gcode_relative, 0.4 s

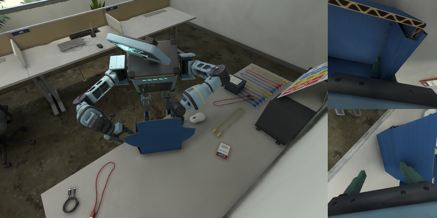R 577 -186 102, -3 56 -83, -4 83 56, 91. L 579 115 32, 38 1 -92, -4 100 -1, 9. Base. Camera 1103 3 912, -67 3 -74, 9 99 -4

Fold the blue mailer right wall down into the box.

T1 G91 G1 X-1.8 Y59.8 Z-7.4 A-2.2 B-0.9 C-0.1 S72.2
T2 G91 G1 X0.0 Y0.0 Z0.0 A0.0 B0.0 C0.0 S0.0
